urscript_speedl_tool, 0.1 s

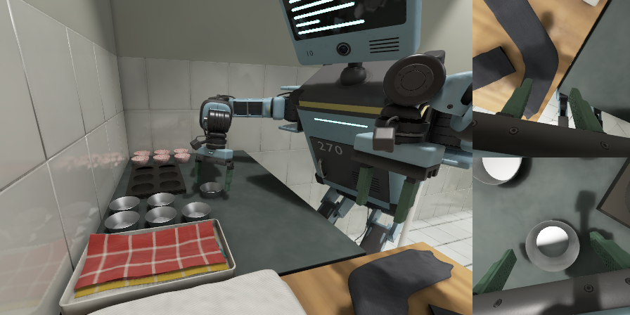R -74 315 691, -9 98 -15, -87 0 49, 110. L 259 195 349, 0 100 0, -51 0 86, 55. Base. Camera 357, 1 30 95, 100 -3 0

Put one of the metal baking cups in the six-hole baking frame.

speedl(in_tool([-0.002, 0.001, 0.010, 0.00, 0.00, 0.00]), a=5) # right
rq_move(0) # right
speedl(in_tool([0.000, 0.000, 0.000, 0.00, 0.00, 0.00]), a=5) # left
rq_move(128) # left
set_base([0.000, 0.000, 0.00])
